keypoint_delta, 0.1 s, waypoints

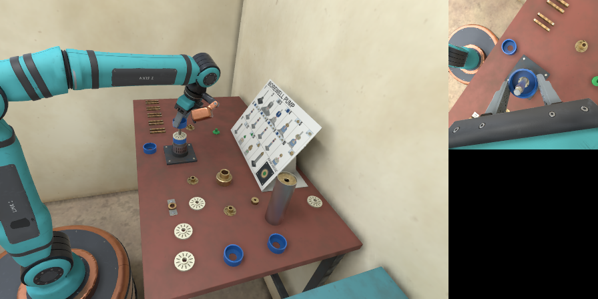R -114 462 804, -35 93 14, 39 1 92, 51. Camera 624, 6 58 81, 99 -11 0

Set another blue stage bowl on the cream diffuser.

R500528499502500506498499498
